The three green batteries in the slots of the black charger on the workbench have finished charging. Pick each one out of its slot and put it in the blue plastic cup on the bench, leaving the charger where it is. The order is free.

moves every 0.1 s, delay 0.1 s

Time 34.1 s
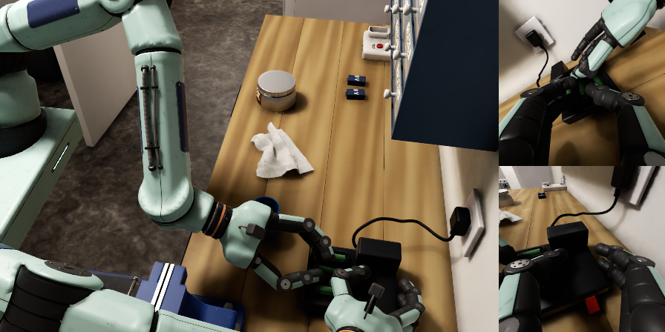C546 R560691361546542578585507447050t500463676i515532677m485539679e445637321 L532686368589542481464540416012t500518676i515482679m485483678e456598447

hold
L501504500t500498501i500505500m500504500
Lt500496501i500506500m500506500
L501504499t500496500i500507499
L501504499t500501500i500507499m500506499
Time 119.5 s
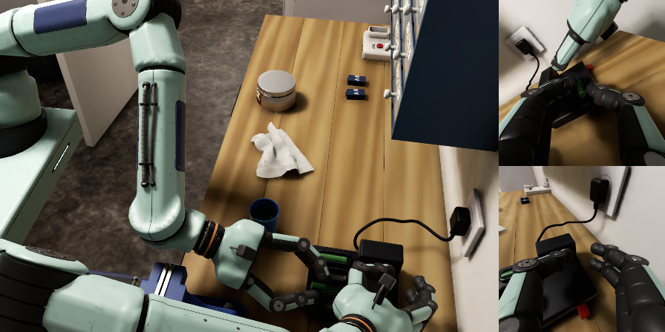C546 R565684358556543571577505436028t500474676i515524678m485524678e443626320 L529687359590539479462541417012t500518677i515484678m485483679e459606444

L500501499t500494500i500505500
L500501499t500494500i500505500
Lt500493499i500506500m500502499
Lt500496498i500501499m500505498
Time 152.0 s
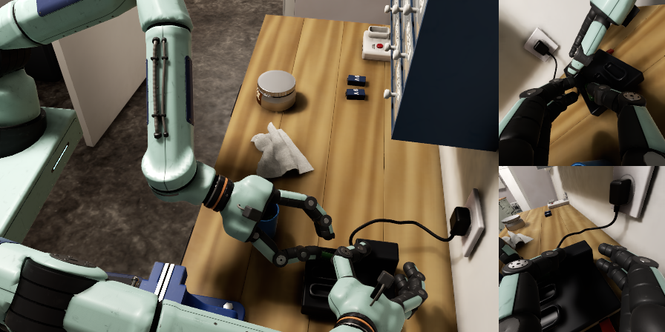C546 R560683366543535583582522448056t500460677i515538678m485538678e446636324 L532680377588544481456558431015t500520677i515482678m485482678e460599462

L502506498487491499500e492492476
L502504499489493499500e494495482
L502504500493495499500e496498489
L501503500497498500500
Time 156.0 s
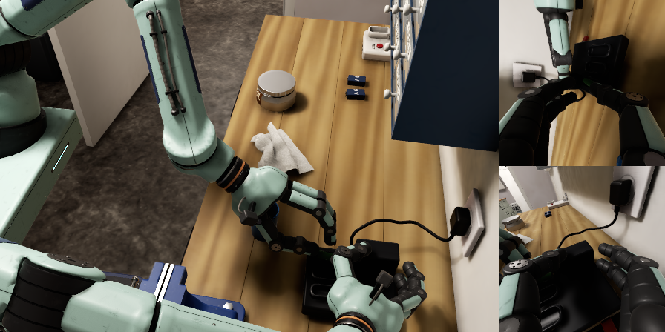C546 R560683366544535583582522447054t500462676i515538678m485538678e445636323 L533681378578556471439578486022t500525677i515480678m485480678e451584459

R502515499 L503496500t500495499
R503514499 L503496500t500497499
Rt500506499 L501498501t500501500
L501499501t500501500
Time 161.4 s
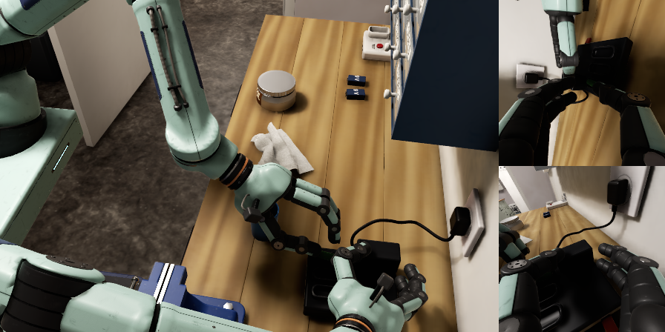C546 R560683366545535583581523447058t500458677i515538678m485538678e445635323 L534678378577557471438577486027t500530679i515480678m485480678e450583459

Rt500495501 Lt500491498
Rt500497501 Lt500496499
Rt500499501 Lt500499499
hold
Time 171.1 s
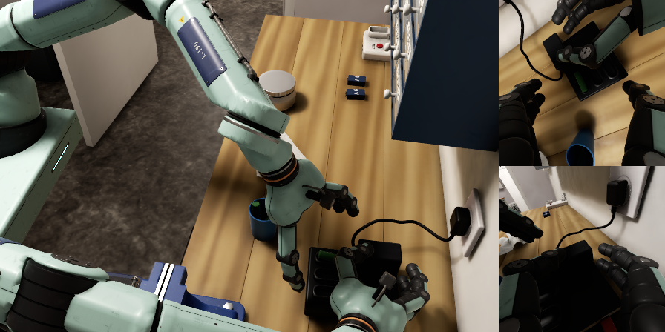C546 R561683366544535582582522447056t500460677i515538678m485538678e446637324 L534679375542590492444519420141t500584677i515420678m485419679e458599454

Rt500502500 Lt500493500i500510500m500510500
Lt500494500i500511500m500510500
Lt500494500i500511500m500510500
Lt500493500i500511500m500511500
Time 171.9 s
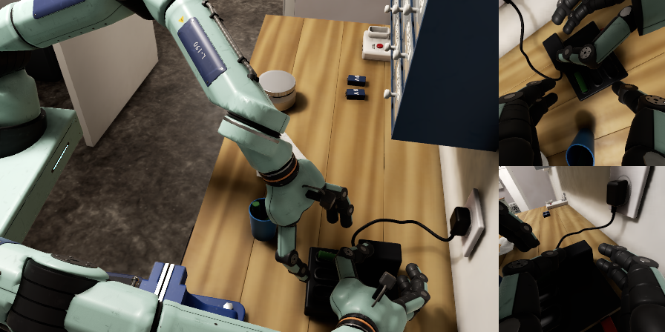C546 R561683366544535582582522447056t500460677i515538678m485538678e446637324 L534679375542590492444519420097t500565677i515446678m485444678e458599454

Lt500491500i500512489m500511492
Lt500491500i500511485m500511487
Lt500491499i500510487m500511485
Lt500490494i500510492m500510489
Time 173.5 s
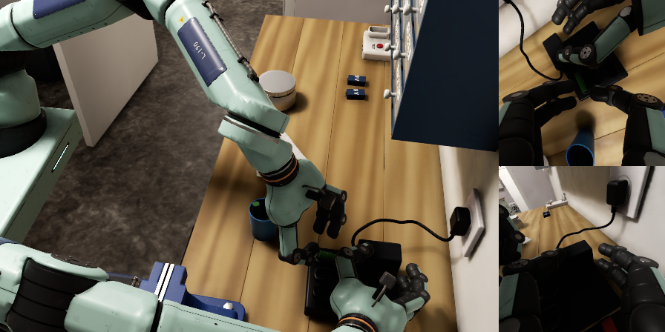C546 R561683366544535582582522447056t500460677i515538678m485538678e446637324 L534679375542590492444519420020t500523659i515481660m485480660e458599454

Lt500501500i500500501m500501500
Lt500498500i500499500m500499500
hold
Li500499500
hold
Rt500502501
hold
L502502500
Rt500502500
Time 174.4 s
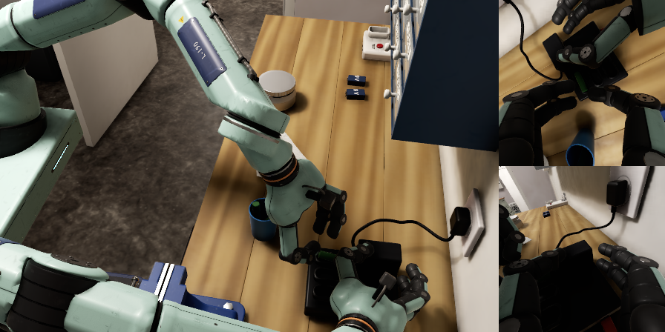C546 R561683365544535582582522447056t500460677i515538678m485538678e446637324 L534679375542590492444519420017t500521658i515481660m485481660e458599454

hold
hold
L501502500
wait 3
L502502499
hold
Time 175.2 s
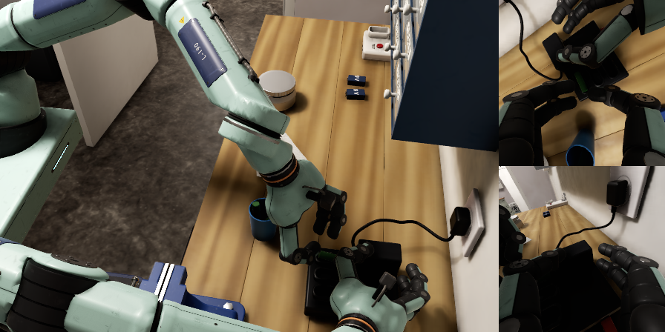C546 R561683366544535582582522447056t500460677i515538678m485538678e446637324 L534679375542590492444519420017t500521658i515481660m485481660e458599454

L502502500
hold
L502502500
hold
L502502500
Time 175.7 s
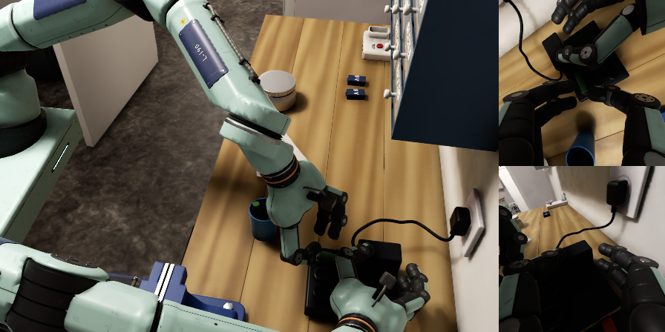C546 R561683366544535582582522447056t500460677i515538678m485538678e446637324 L534680375542590492444519420017t500521658i515481660m485481660e458600454

Rt500502500 L502502500
L502503500
hold
hold
L502503500
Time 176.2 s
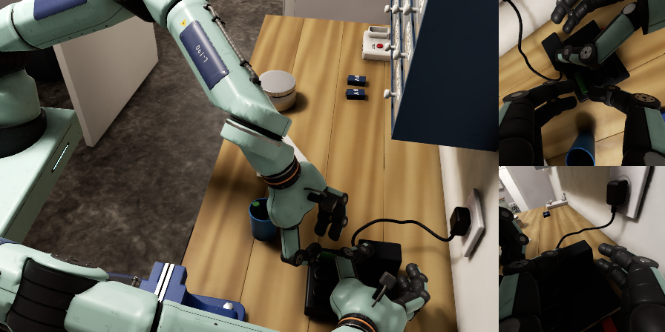C546 R561683366544535582582522447056t500460677i515538678m485538678e446637324 L535680375542590492444519420017t500521658i515481660m485481660e459600454

hold
L502503499
L502502499
L502503500
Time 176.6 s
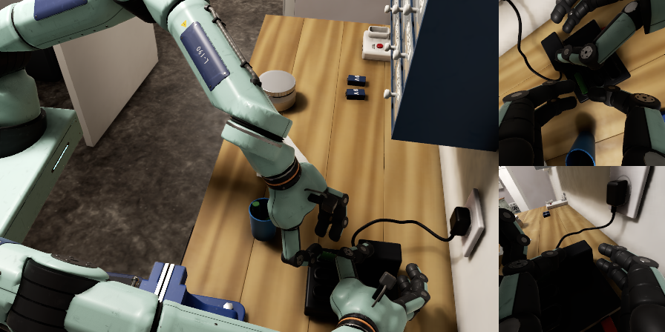C546 R561683366544535582582522447056t500460677i515538678m485538678e446637324 L535681375542590492444519420017t500521658i515481660m485481660e459600454

L502503500
L502503500
L502503500
L502503500
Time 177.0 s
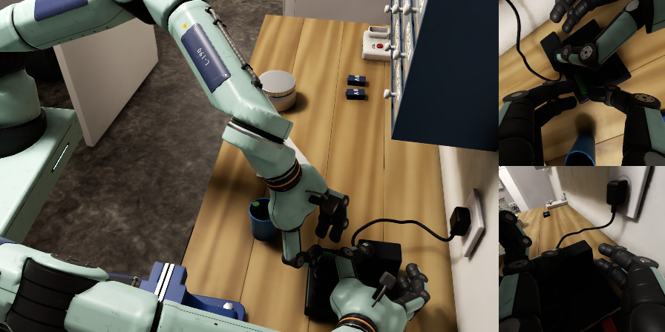C546 R561683366544535582582522447056t500460677i515538678m485538678e446637324 L535682375542590492444519420017t500521658i515481660m485481660e459601453

L502503500
L502503499
hold
L502503500
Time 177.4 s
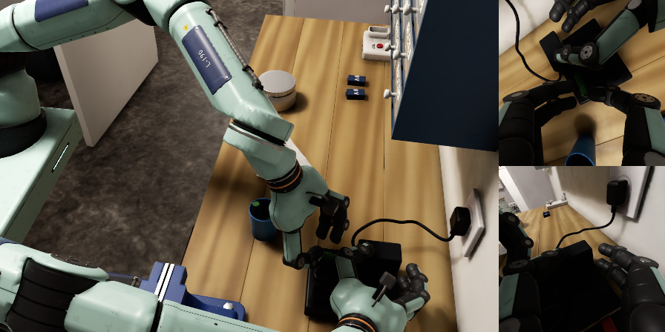C546 R561683366544535582582522447056t500460677i515538678m485538678e446637324 L536683375542591492444519420017t500521658i515481660m485481660e459601453

L502503500
L502504500
L502503500
L502503500
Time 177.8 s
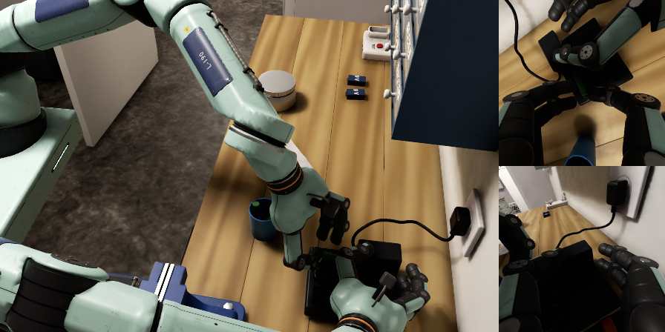C546 R561683366544535582582522447056t500460677i515538678m485538678e446637324 L536683375542590492444519420017t500521658i515481660m485481660e459602453

L502503500
L502504499
L502504499
L502504499
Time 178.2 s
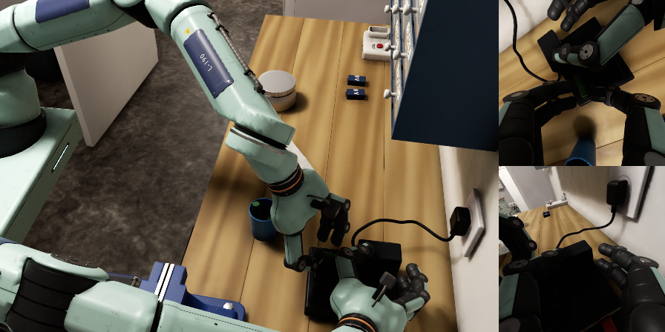C546 R561683366544535582582522447056t500460677i515538678m485538678e446637324 L536684375542590492444519420017t500521658i515481660m485481660e460603453

hold
Rt500501499
hold
hold
Rt500502500 L501504500
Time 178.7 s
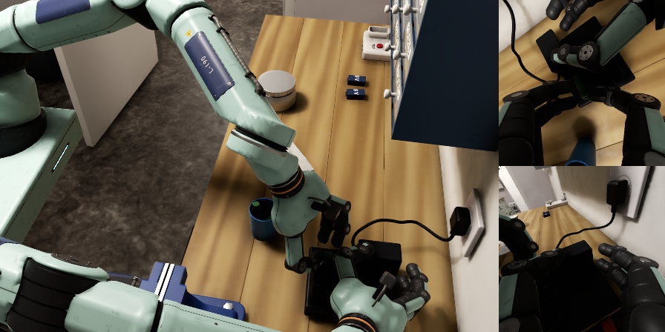C546 R561683366544535582582522447056t500460676i515538678m485538678e446637324 L536685375542590492444519420017t500521658i515481660m485481660e460603452

Rt500502501 L501508500
L501510500
L501509500
L501509500
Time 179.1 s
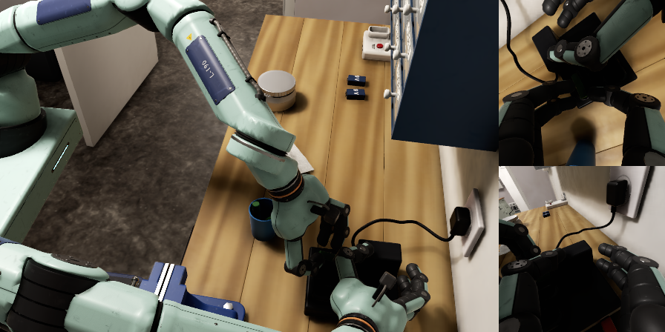C546 R561683366544535582582522447056t500460676i515538678m485538678e446637324 L536688375542591492444519420017t500521658i515481660m485481660e460604452

L502508500
L502507500
L502506500t500501501
Rt500502501
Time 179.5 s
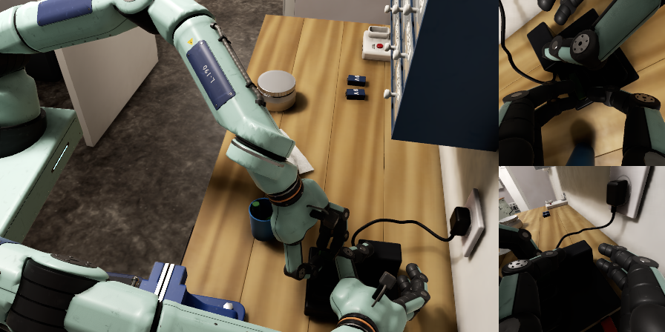C546 R561683366544535582582522447056t500460676i515538678m485538678e446637324 L536690375542590492444519420016t500520657i515481660m485481660e461605452

hold
Lt500499502i500503500m500504500
Lt500497502i500505500m500505500
Lm500505500
Lt500497501i500505500m500500499
Lt500498501i500505500
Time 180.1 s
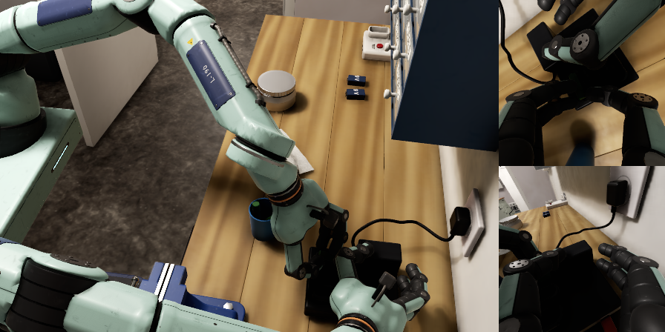C546 R561683366544535582582522447056t500460677i515538678m485538678e446637324 L536690375542590492444519419011t500517658i515484660m485482661e461605452

Lt500498501i500505500
Lt500498501i500505500
Rt500502500 L502505502t500497501i500505500
hold
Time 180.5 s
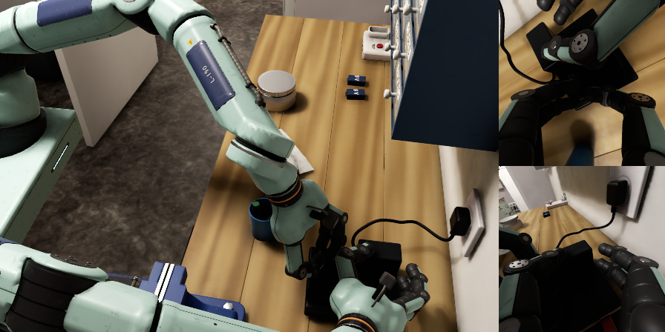C546 R561683366544535582582522447056t500460677i515538678m485538678e446637324 L536690374542590492444519420006t500514657i515490660m485481660e461605452

Lt500500501
Lt500500499i500501499m500502499
Lm500503499
Lt500499500i500501499
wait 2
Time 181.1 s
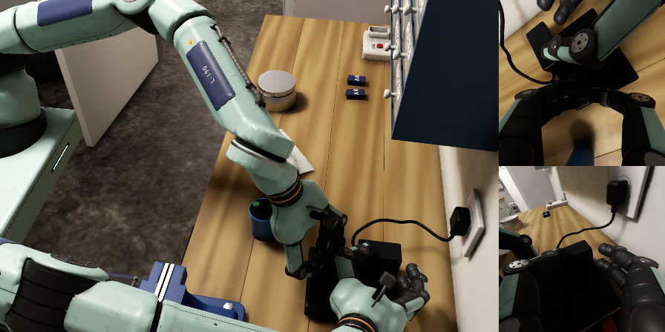C546 R561683366544535582582522447056t500460676i515538678m485538678e446637324 L536690374542590492444519419003t500513657i515494659m485482659e461605452

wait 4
Rt500501499
hold
hold
Rt500502500
hold
Rt500502501 L502503502
L502502502
hold
L502501501
L502500501
L502499501t500498499m500502500
L502498501i500501500
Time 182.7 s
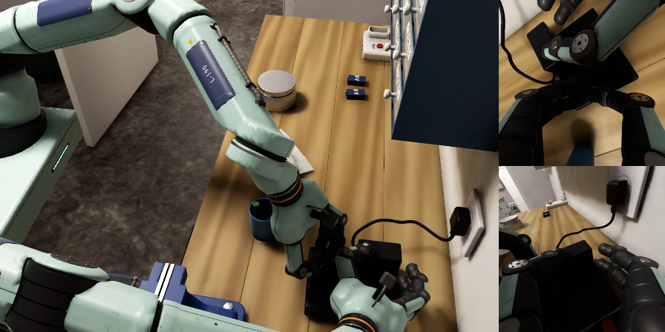C546 R561683366544535582582522447056t500460676i515538678m485538678e446637324 L536690375542591492444519420002t500514658i515494659m485484659e460605452

L502497501t500497499
L502497501t500496498i500502499m500502499
L502497500i500502499
L501497500t500495497i500502499m500504498
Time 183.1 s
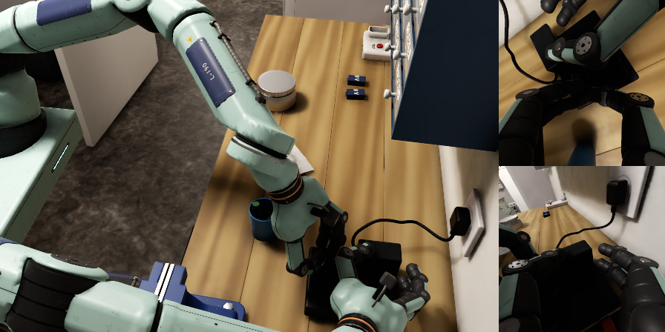C546 R561683366544535582582522447056t500460676i515538678m485538678e446637324 L537688375542590492444519420001t500513658i515495658m485484660e460604452

Lt500496498
Lt500498499i500500501m500504499
hold
hold
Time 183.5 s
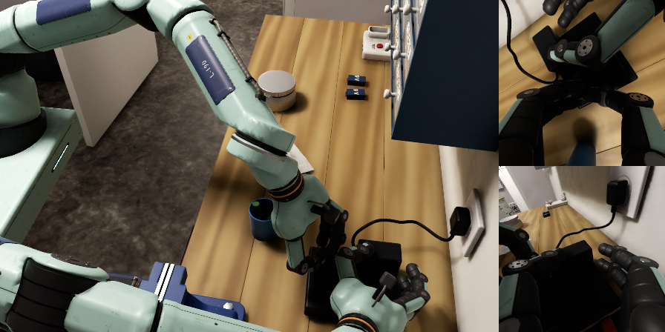C546 R561683366544535582582522447056t500460676i515538678m485538678e446637324 L536687375542590492444519420000t500512658i515496658m485484660e460604452

Rt500503501 Lt500497499i500501500m500504498
hold
L501501499
hold
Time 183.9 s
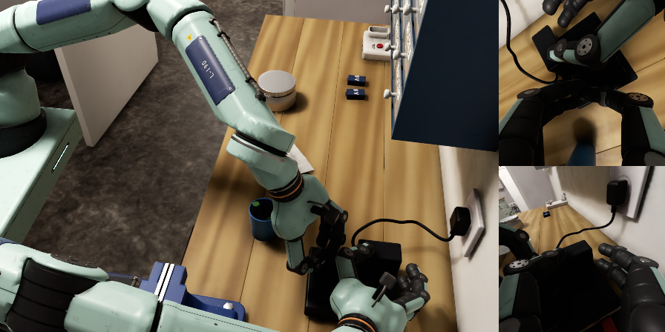C546 R561683365544535582582522447056t500460677i515538678m485538678e446637324 L536688375542590492444519420000t500512659i515497659m485484660e460604452

hold
Rt500502500 L501502500
hold
hold
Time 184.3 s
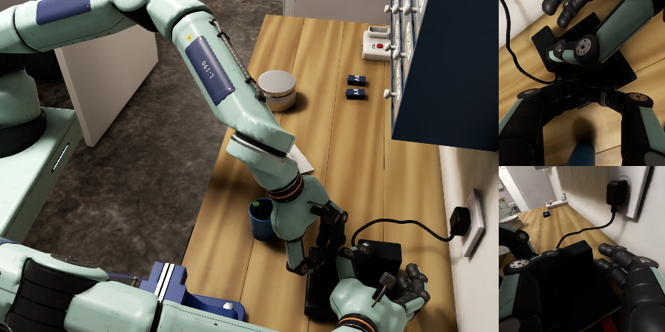C546 R561683365544535582582522447056t500460677i515538678m485538678e446637324 L536688375542590492444519420000t500512659i515497659m485484660e460604452

L500500500
Rt500502499 L498500500e501500502
L497500500e501500503
L497500500
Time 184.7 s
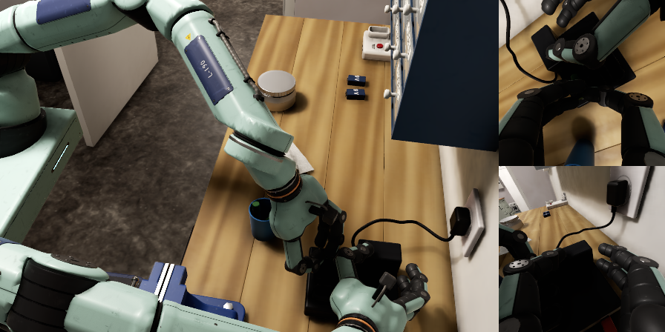C546 R561683366544535582582522447056t500460677i515538678m485538678e446637324 L535687375542591492444519420000t500512659i515497659m485484660e460604453

L496498499
L496497500t500496498i500502499m500506497
L497497500i500501500m500505498
L498496501i500500499m500503499
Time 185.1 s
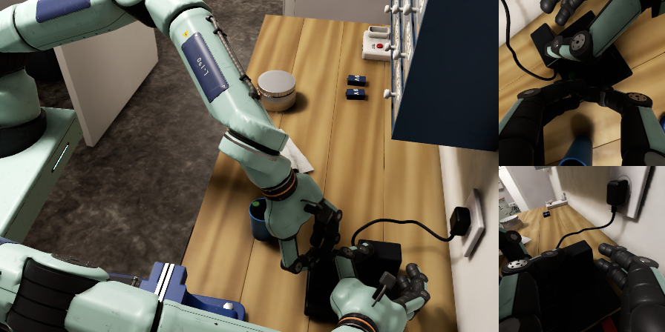C546 R561683366544535582582522447056t500460676i515538678m485538678e446637324 L534686375542590492444519420000t500510658i515497659m485487658e460603454

Rt500502501 L499496500t500497498m500501500
L499495500t500496498i500501499m500501500
L500497500t500496498i500502499m500502500
L501499500t500496497i500503498m500502499
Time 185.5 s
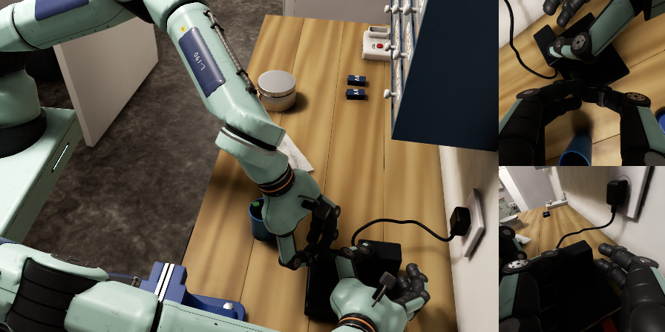C546 R561683366544535582582522447056t500460677i515538678m485538678e446637324 L533684375542590492444519420000t500508657i515496658m485489658e459601454

Lt500495497i500504498m500503499
R501501500500500500500 Lt500495497m500503499
Rt500503500
R502501500
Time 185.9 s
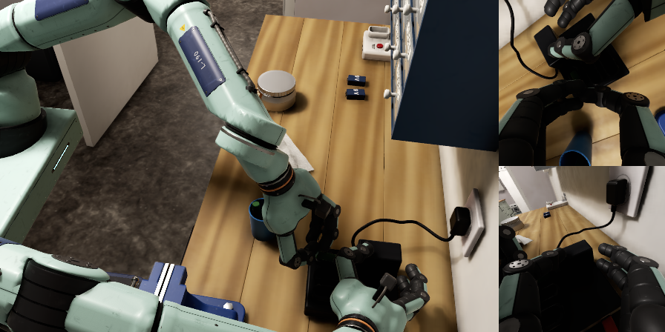C546 R561683366544535583581524447056t500460677i515538678m485538678e446637324 L533684375542591492444519420000t500507656i515496658m485492657e459600454

hold
hold
R501504500498500499500 L503500500t500497498i500503499
R500506501497500499500 L507499499t500502499i500498500m500498501
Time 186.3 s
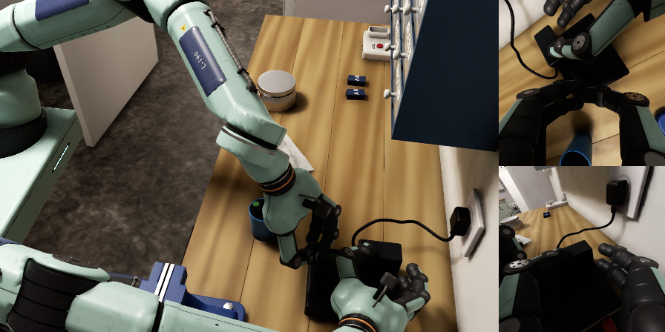C546 R561683366544535583582523447056t500460677i515538678m485538678e446637324 L533684375542591492444519420000t500507656i515496658m485492657e459600454

R500508501497500499500t500502499 L511501498t500510502i500489501m500492502
R500511501497500499500 L513503498t500515502i500484502m500489503
R500513501497499499500 L512505499
R499514501496499499500 L509505499t500507501
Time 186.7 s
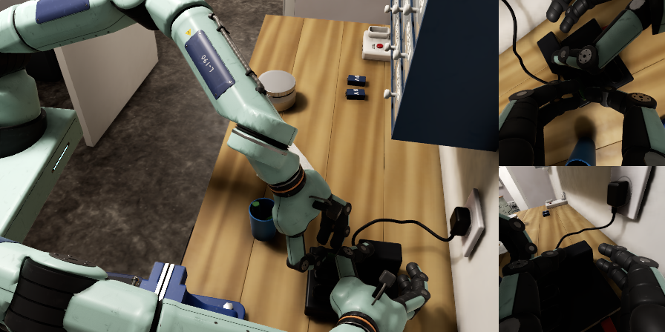C546 R561683366545536582582521447055t500460676i515538678m485538678e446636324 L537684374542591492444519420010t500518658i515485659m485484659e460603452

Rt500501500 L505504499
hold
Lt500499500i500501500m500499500
Rt500500501 Lt500499500i500501500
R500514500
L501501500
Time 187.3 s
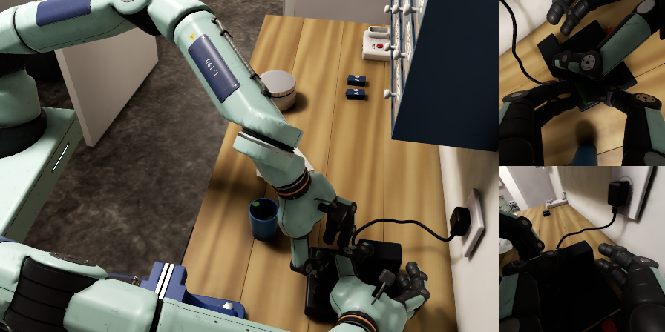C546 R561683366544536582582521447055t500461676i515538678m485538678e446636324 L539685374542591492444519420018t500521658i515480660m485481660e460605451

Rt500500501 L501503500m500501500
L501507500t500497499i500503499m500503499
L501509500t500499500i500501500m500501500
L501510500t500497499i500503499m500502499
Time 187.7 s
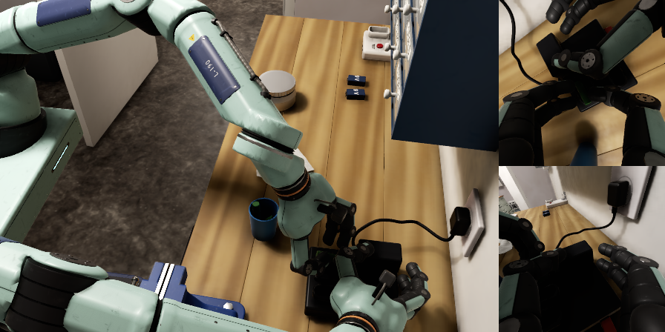C546 R561683366544536582582521447055t500461677i515538678m485538678e446636324 L539686374542590492444519420017t500521658i515481660m485481660e460605451

L501509500t500500501i500501500m500500501
L501508500t500499500m500501500
Rt500499500 L501506500t500500501m500500501
L501505500i500499500
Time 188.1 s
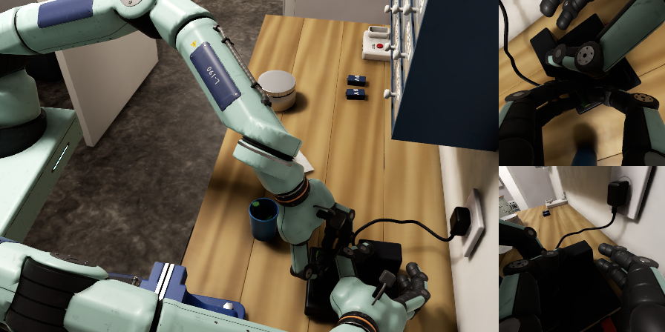C546 R561683366544536582582521447055t500461677i515538678m485538678e446636324 L539690374542591492444519420014t500519658i515483660m485482660e461607451

hold
Lt500499500i500501500
Lt500496500i500505500
Rt500499501
Lt500496501i500505500
Lt500500501i500505500
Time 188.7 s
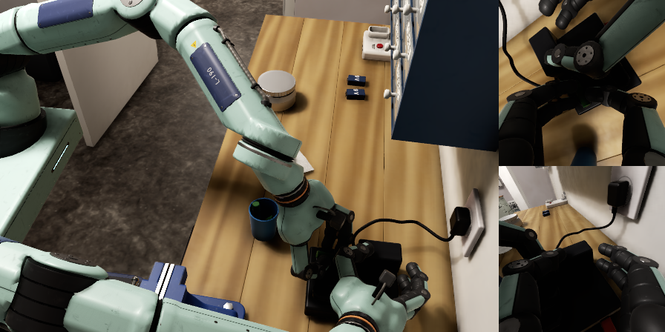C546 R561683366544536582582521447055t500460676i515538678m485538678e446636324 L539690374542590492444519420009t500516658i515486660m485482660e461607451

Lt500502501i500505500
Li500505500
Lt500500499i500500499m500502500
Rt500498501 Lt500498499i500500499m500503499
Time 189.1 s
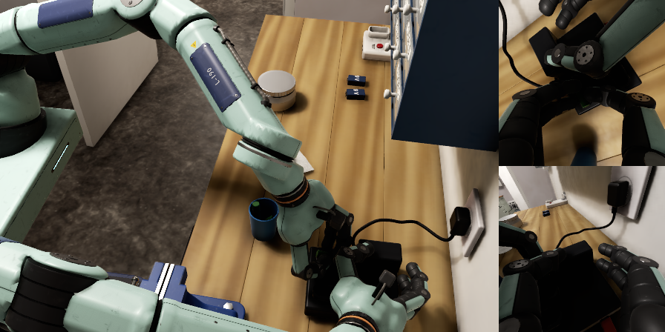C546 R561683366544536582582521447055t500460677i515538678m485538678e446636324 L539690374542590492444519420006t500515658i515491660m485482660e461607451

hold
L501504499
hold
Rt500498500
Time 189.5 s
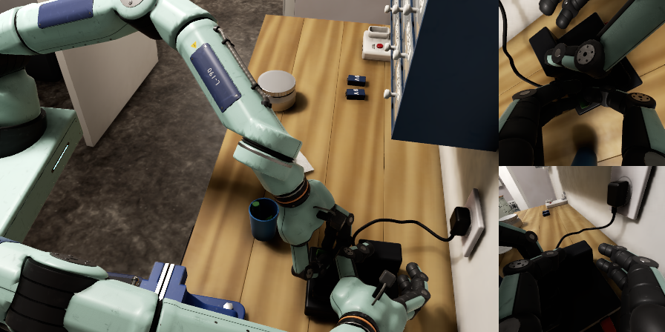C546 R561683366544536582582521447056t500460677i515538678m485538678e446636324 L539690374542590492444519420005t500514657i515491659m485482660e461607450

hold
L500503499
L500502499
hold
L501501499
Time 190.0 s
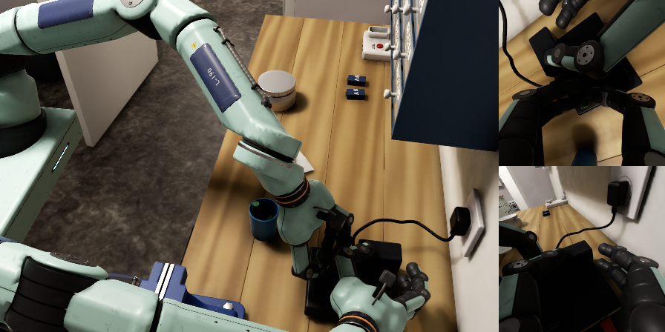C546 R561683366544536582582521447056t500460676i515538678m485538678e446636324 L539690374542590492444519420004t500514657i515491659m485482660e461607450

L501500499
L501498499t500499500m500503499
L500498499t500499500
L501497500t500499500i500501500
L501497500t500498499m500503499
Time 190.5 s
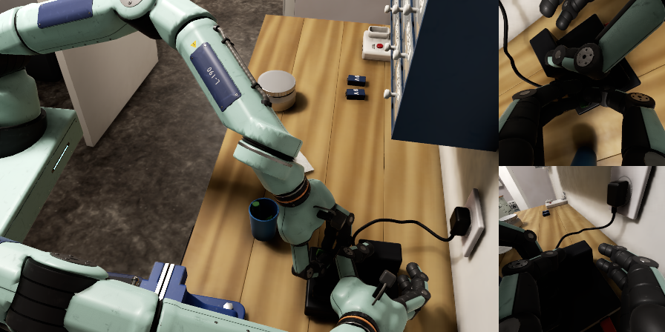C546 R561683366544536582582521447056t500460676i515538678m485538678e446636324 L539689374542591492444519420003t500513657i515491659m485484660e461606450

Rt500499501 L501497500t500498500
L501497500t500498500i500502500
L501497500t500498499i500502499m500502499
R499514501 L501497500t500497499i500503499m500503499
